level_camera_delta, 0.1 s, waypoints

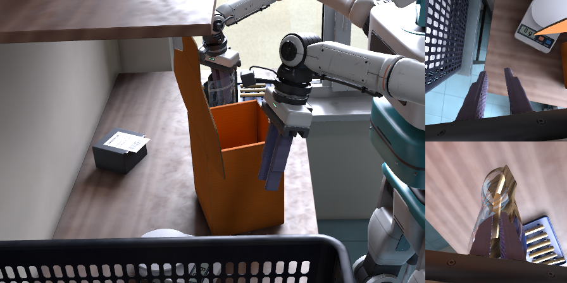R -20 897 1646, 9 99 12, -77 0 64, 13. L 63 713 973, -25 96 -15, -25 9 96, 30. Base. Camera 1045, -3 54 84, 100 6 0

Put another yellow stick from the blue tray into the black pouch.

R500503500500500500504 L500500499 B500500500
